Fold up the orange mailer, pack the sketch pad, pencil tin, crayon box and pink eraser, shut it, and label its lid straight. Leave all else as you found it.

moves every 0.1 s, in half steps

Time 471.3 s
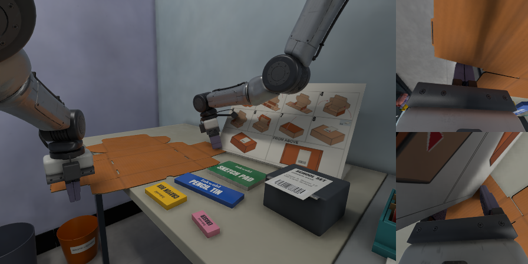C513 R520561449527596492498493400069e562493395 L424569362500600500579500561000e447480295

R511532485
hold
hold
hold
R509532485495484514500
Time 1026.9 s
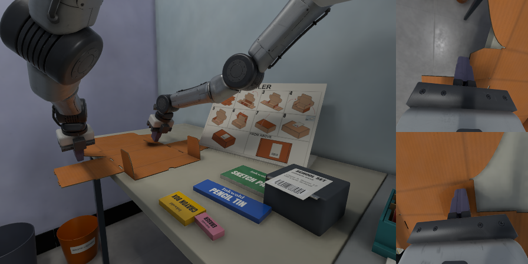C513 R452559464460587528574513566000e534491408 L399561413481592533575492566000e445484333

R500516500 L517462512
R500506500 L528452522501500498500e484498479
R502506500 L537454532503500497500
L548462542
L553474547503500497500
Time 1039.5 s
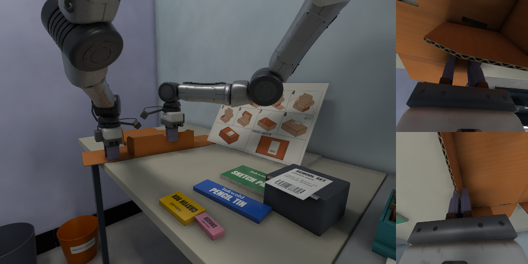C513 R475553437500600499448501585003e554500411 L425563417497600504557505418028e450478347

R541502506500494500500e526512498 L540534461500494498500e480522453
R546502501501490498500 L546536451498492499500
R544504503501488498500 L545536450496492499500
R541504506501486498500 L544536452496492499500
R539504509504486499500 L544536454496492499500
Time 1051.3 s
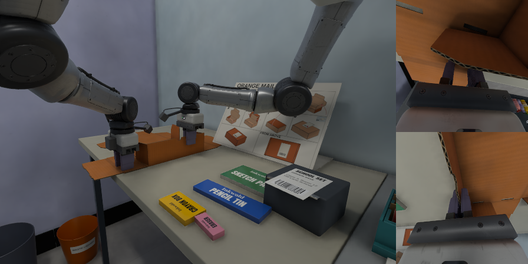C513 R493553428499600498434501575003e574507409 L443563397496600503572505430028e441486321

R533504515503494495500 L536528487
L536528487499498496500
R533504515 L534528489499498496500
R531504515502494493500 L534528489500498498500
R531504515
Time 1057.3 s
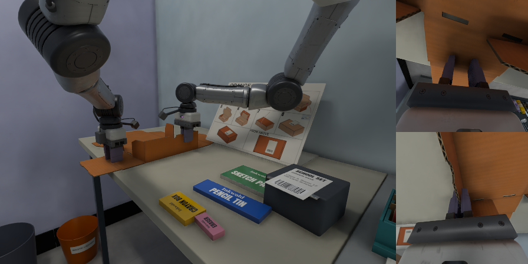C513 R490553438498600498431500572003e569504414 L429563412498600502575503434030e447481340

L504504501
hold
hold
hold
R510500506
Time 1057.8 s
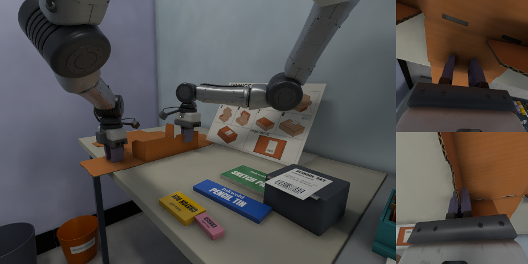C513 R490553438498600498431500572003e569504414 L429563412498600503576503435030e447481339

hold
hold
hold
L504504501
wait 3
L502462501500502500500
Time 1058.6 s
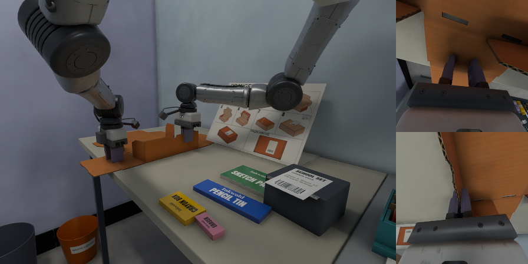C513 R490553438498600498431500572003e569504414 L429562412498600503576503435030e447481339

L502420500500504500500
L498394499500504500500
L508400498498504499500
L541426500498504499500
L575454502500504498500
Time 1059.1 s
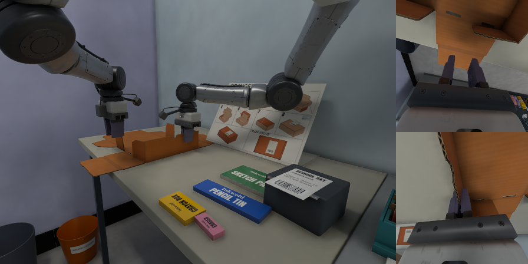C513 R490553438498600498431501572003e569504414 L434540411498600502573502432030e437476331

L601482501500504498500
L608494502498504499500
L608504504498504499500e521516511
L601514501498504499500
L572546500500504498500
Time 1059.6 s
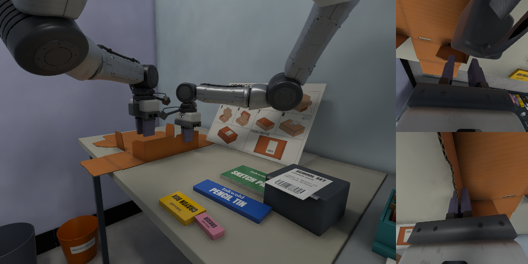C513 R490553438498600498431500572003e569504414 L459541411499600500571501429030e441480332

L542574502500504498470
L516570500
L507542502500502500500
L500520502
hold
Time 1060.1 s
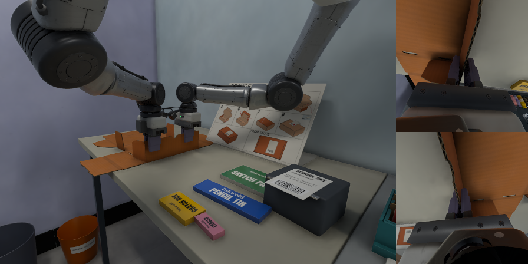C513 R490553438498600498431500572003e569504414 L462553411500600500569500428009e447485334

hold
hold
hold
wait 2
R503500505505498495500 L500502498
R500500506506498492500 L496502499
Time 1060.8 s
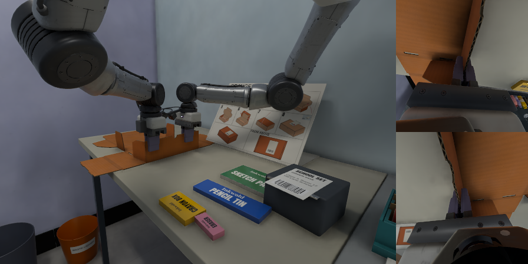C513 R490553438498600498431500572003e569504414 L462553411500600500569500428002e447485334

R490500519 L484502510
R477500533 L471502526
R469500543 L464502536
R469500543 L464502538
R471500540 L466502535
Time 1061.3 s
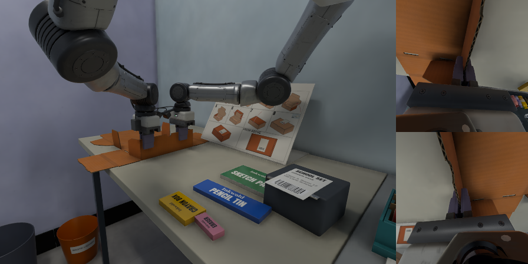C513 R483553445500600499430501572003e561500417 L456554418500600500569500428002e449483340

R475500539 L469502533
R489500532 L484502527
R506500523 L500502516
R515500517 L514504505
R515500517 L519506501
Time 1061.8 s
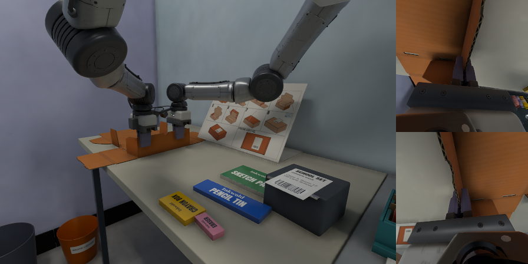C513 R480553449499600499431500572003e557497420 L452554423499600500569501428003e452481346

L524506498500498500500
R515498517 L529508493
R517498516503496495500 L532508490500496498500
R517498516 L532510490
R517498516502496493500 L533510492497496497500
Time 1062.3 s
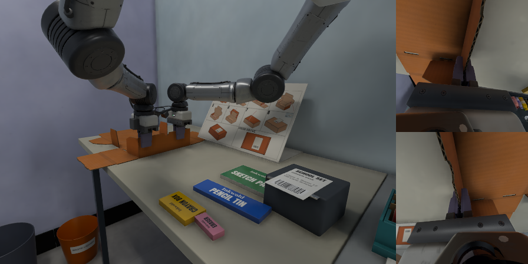C513 R481553449499600499430500571003e558498420 L453554422498600501570502429002e452482344

R515498517503494495500 L533508492497496497500
R517498516 L535508491497494497500
R517498516503494495500 L534508489
R515498517502494493500 L535510491499494496500
R515498517 L535510491
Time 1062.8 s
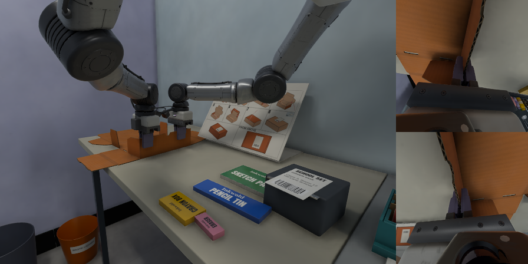C513 R482553448499600499428500570003e559498420 L455554421498600501572502430002e452482343

R515498517503494495500 L535508491499494496500
R513498517503494495500 L532508490
R510498514 L526508489500496498500
R507498513503498495500 L523508492500498498500
L521508493
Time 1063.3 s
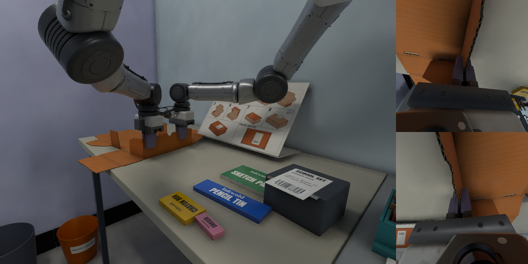C513 R484553449500600500425500566003e560498420 L458554420499600500575501434002e452483342

R509498510503500495500 L523508492500500498500
R511498510501500496500 L523508492
L523508492500500498500
R509498510501502498500
L517508496
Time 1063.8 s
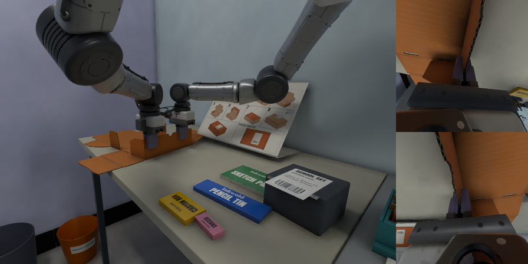C513 R484553448500600500423500564003e561498421 L459554419499600500577501436002e452484341

hold
R507498511501504496500
hold
hold
hold
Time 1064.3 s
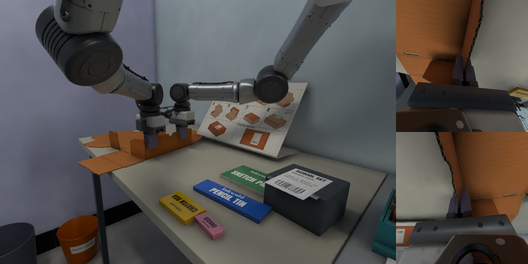C513 R484553448500600500423500563003e561498421 L459554418499600500577501437002e452484341

hold
R509498510
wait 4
L512508499500508498500
hold
hold
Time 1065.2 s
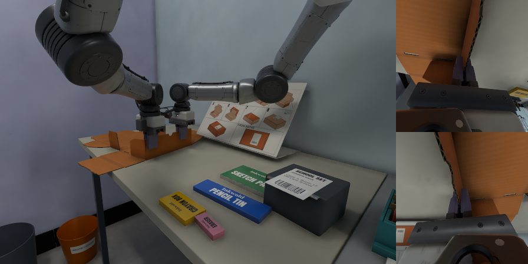C513 R484553449500600500422500563003e561498421 L460554418499600500578501437002e452484340

R513498511501502498500 L516506500500502498500
R515498511501498498500 L520504499500498498500
R517498510 L524504498500498498500
R517498510501498496500 L522504499500498498500
R515498509501498496500 L520504497
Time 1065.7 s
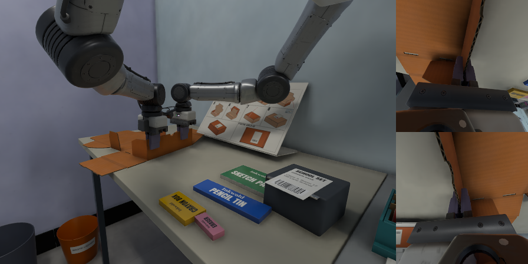C513 R485553449500600500421500561003e562499421 L462554418499600500579501439002e452485340

L518504498500500498500
R512498507501500498500 L516504496500500498500
R512498507501498498500 L517504496500500498500
R512498507 L517504496500500498500
R512498507 L518504498500500498500
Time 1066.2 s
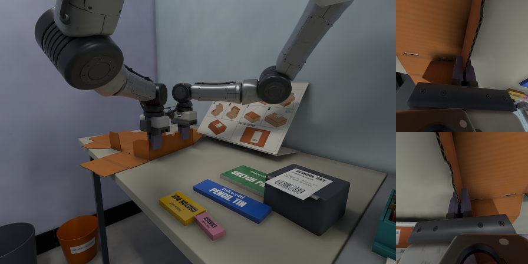C513 R486553448500600501419500559003e563499421 L463554417499600500581501441002e452486339

R512498507501500496500 L516504498500500498500
R512498507501498496500 L518504498500500498500
R512498507 L517504496500500498500
R512498507501498498500 L517504496500500498500
R512498507 L517504496500500498500
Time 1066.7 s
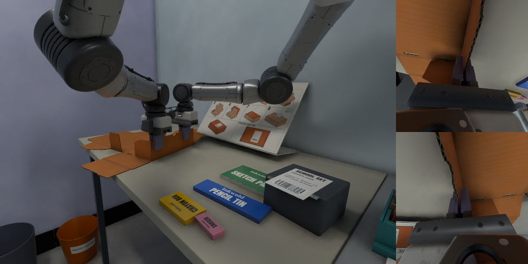C513 R487553448500600501417500556003e564499421 L465554416499600500582501443002e452487338

R512498507 L518504498500500498500
R512498507501500496500 L518504498500500498500
R512498507501500496500 L518504498500500498500
R512498507501498498500 L518504498500500498500
R512498507 L518504498500500498500
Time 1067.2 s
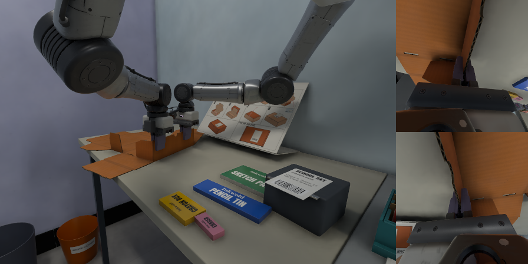C513 R488553448500600501416499554003e565499422 L467554415499600500584501445002e453487337

R512498507 L517504496500500498500
R512498507501500496500 L516504496500500498500
R512498507501500496500 L518504498500500498500
R512498507501500496500 L518504498500500498500e498498500
R512498507501500498500 L518504498500500498500
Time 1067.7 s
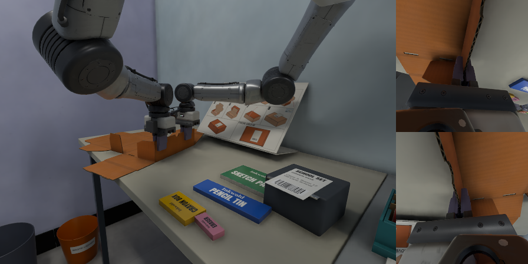C513 R489553447500600501415500552003e566499422 L468554414499600500585501448002e453488337

R512498507501500498500 L518504498500500498500
R514498507499500496500 L518504498500500498500
R514498507499500496500 L518504498
R512498507 L516504498
L512504499500502498500
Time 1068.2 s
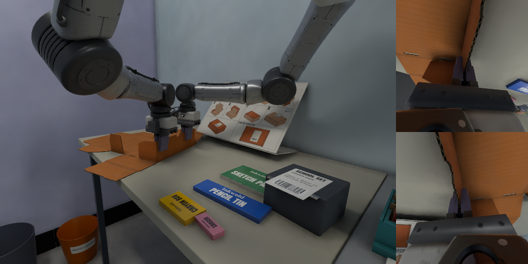C513 R489553447500600501414500550003e567499422 L470554413499600500586501450002e453488336

hold
hold
hold
hold
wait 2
L509504502
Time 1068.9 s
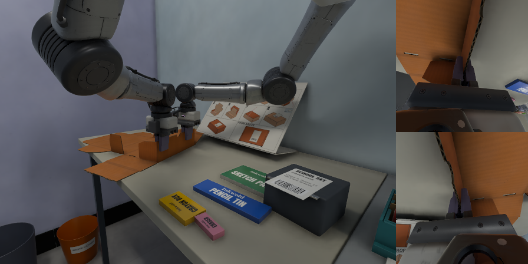C513 R489553447500600501413500550003e567499422 L470554413499600500587501450002e453488336

hold
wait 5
R512498505501500496500 L512502499500502498500
R514498505501498496500 L516502496500498498500
R514498505501496498500 L519502495500496498500
R514498505501496498500 L519502495500496498500
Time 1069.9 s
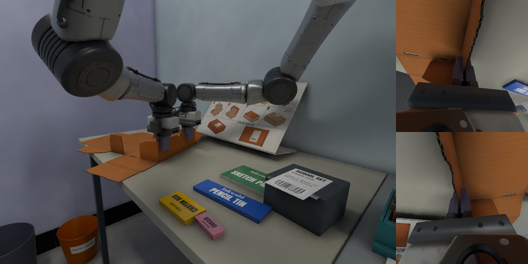C513 R490553447500600501412499547003e568500422 L472554413499600500588501453002e453489336

R514498505501496496500 L519502495500496498500
R514498505501496496500 L519502495
R514500505 L519502495500498498500
R514498505501496498500 L519502495500498498500
R514498505 L520502497500496498500
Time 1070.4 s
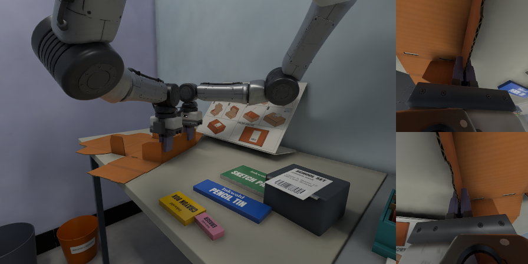C513 R491553446499600501410499544003e570500422 L474554411499600500590501456002e454490334

R514498505501496496500 L520502497
R514498505 L520502497500498498500
R516498504501496496500 L520502497500498498500
R516498504 L520502497500498498500
R516500504501496496500 L520502497500498498500
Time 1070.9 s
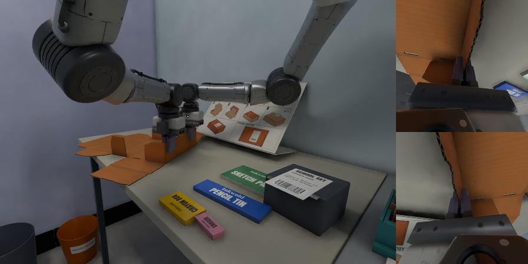C513 R492553446500600501409499541003e571500423 L477554410499600501591501459002e455491334

R516500504 L520502497500498498500
R516500504501496496500 L520502497500498498500
R516498504 L520502497500498498500
R516498504501496496500 L520502497500498498500
R516498504 L520502497500498498500
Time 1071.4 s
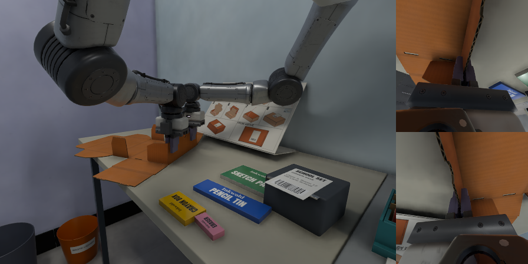C513 R494553445500600501407499537003e573500423 L479554409499600501593502463002e456492333

R516500504501496496500 L520502497500498498500
R516500504 L520502497500498498500
R516500504501498496500 L520502497499498496500
R516498504501496496500 L520502497499498496500
R516498504 L520502497500498498500
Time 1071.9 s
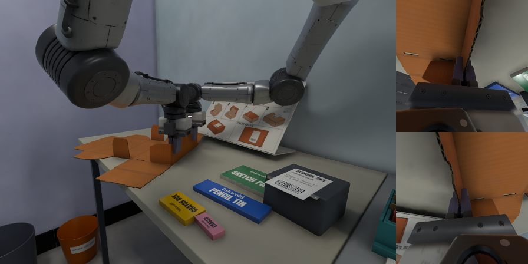C513 R495553445500600501406499534003e574500423 L482554408499600500594501466002e457493332

R516498504501496498500 L522502497500498498500
R516498506 L520502499500498498500
R514498507 L516502500
hold
hold
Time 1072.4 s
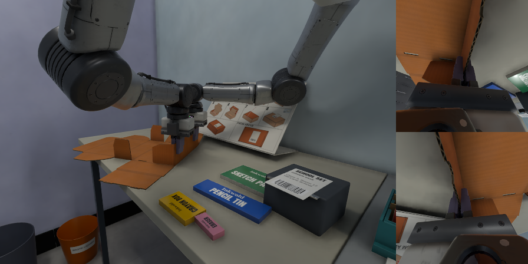C513 R496553444499600501405499531003e576500424 L484554407499600500595501469002e458494332

R510498508501502496500
hold
hold
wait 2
R508498508 L505502503500504498500
hold
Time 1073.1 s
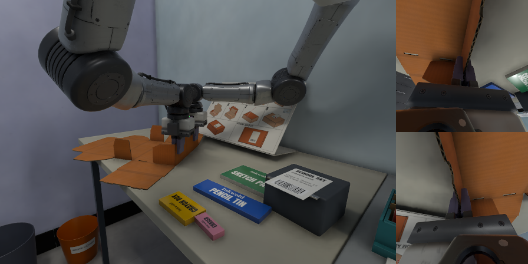C513 R496553444500600501405500530003e575500424 L484554407499600500595501469002e458494332

hold
hold
hold
hold
R505498505501502498500 L500500500500502498500
R501498504501500498500 L492500500
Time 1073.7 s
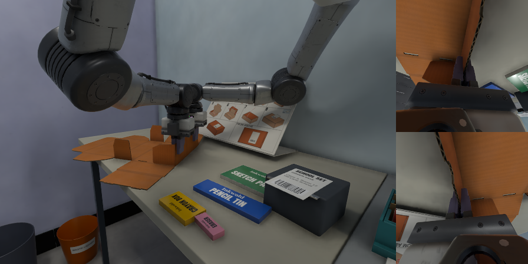C513 R496553444500600501405499530003e575500424 L484554407499600500595501470002e458494331

R488498519 L481500513500500498500
R478498536 L468500531
R471498549 L464498544500500500500
R469498551 L462498545
R471498549501500498500 L464500544
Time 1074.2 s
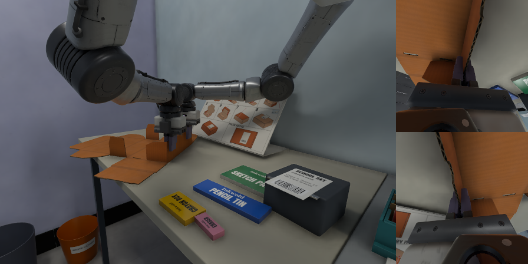C513 R488553452500600501405500530003e567497426 L476554415500600500595500469002e457491336

R471498549 L466500544
R471498550 L466500544
R471498550 L466500546
R471498550 L466500544
R475498548 L469500541
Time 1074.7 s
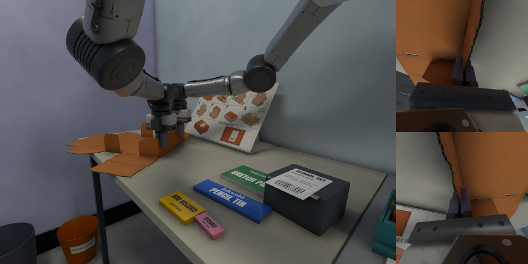C513 R479553462500600501405500530003e553490429 L467554425500600500595500470002e460486346

R490498535 L483500531
R506498523 L499500519
R514500515 L509502510
L513502509
R516498513501498496500 L516502506500498498500
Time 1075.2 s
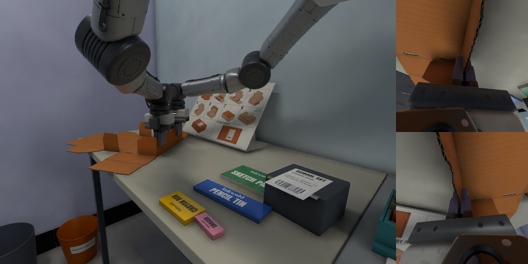C513 R478553465500600501405499530003e549487430 L466554428499600500595501470002e462484350

R519498510501496498500 L520502505500496498500
R518498508501496498500 L521502501500496498500
R520500505501494496500 L522504499500496498500
R519500503501494496500 L524502498500494498500
R520500505501494496500 L524502498500494498500
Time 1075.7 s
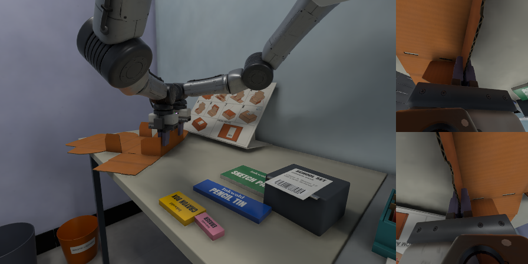C513 R479553465499600501403499525003e552488430 L470554427499600500597502475002e463485349

R519500503501494496500 L524502498500496498500
R517500504 L522502499499496496500
R517500504501496496500 L522502499499496496500
R517500504501496496500 L522502499500496498500
R517500504501496496500 L522504499500496498500
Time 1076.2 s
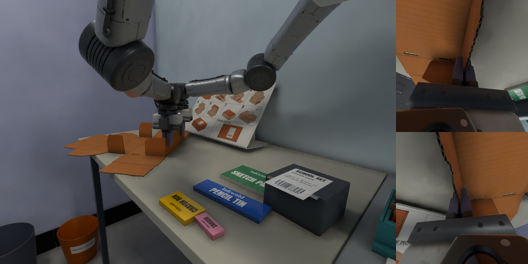C513 R481553465500600501402499520003e554489431 L473554427499600500598501480002e464487348

R517500504501496498500 L520504499500496498500
R517500504501496498500 L520502499500496498500
R517500504501496498500 L520502499500496498500
R517500504501496496500 L520502499500496498500
R517500504501496496500 L520504499500496498500
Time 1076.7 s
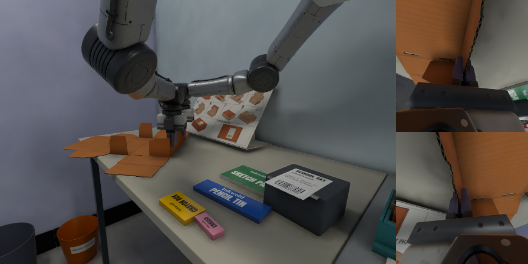C513 R483553464500600501401499516003e557489431 L477554426499600500599501484002e465488348

R517500504501494496500 L520502499500496498500
R517500504 L522504499500496498500
R518500506501494496500 L525502500499494496500e504500501
R520500505501494496500 L525502500499494496500
R520500505501492496500 L529502499499492496500
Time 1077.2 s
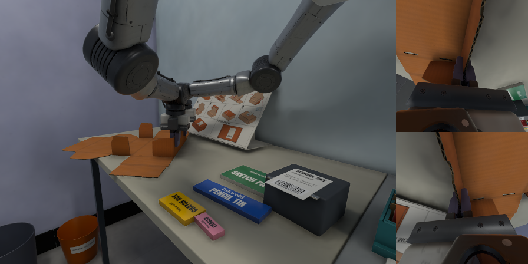C513 R485553464499600501401499512003e559490432 L480554426498600500599502488002e466488348

R520500505501492496500 L527504499499492496500
R520500505501492496500 L527504499499492496500
R520500505501492496500 L529502501499492496500
R520500505501492496500 L531502500499492496500
R520500505500492494500 L529502501499492496500
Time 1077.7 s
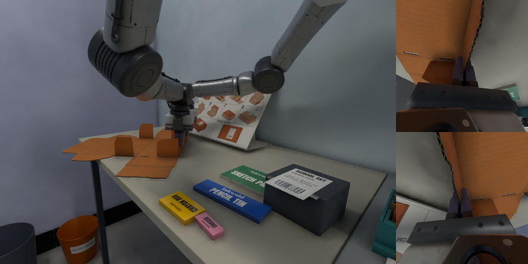C513 R487553464499600501400499507003e562491432 L484554425498600500600502493002e468489348

R518500506501492496500 L527502501499492496500
R518500506501492496500 L525502500499494496500
L521502501
hold
L513502501499498496500
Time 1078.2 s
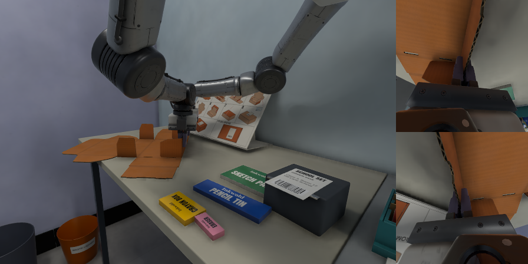C513 R488553464499600501400499504003e563491433 L486554425498600500600502496002e469490348

hold
L510502500
R505500503501500496500 L501502498
R499500502 L491500498499500496500
R487500514 L481500507500502498500
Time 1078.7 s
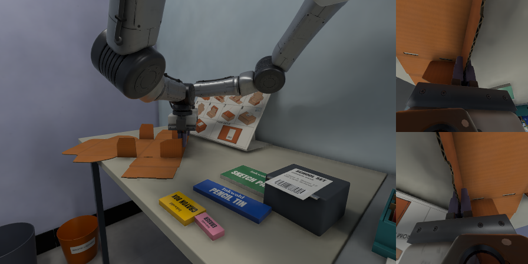C513 R488553464500600501400500504003e562490432 L486554425500600500600500496002e469490347

R478500528 L470500522
R475498539 L467500533
R475500539 L469500533
R476500537 L470500530
R476500537 L470500530
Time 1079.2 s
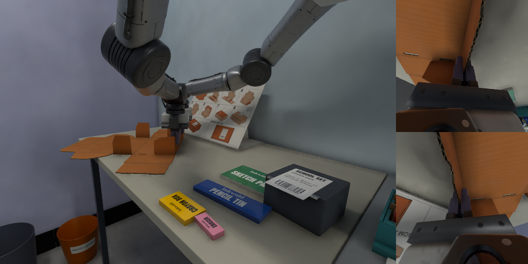C513 R481553472500600501400500504003e550484433 L479554433500600500600500495002e470485354

R475500539 L468500531
R476500537 L470500530
R488500528 L483500521
R502500518 L497500511
R513500509 L507502504
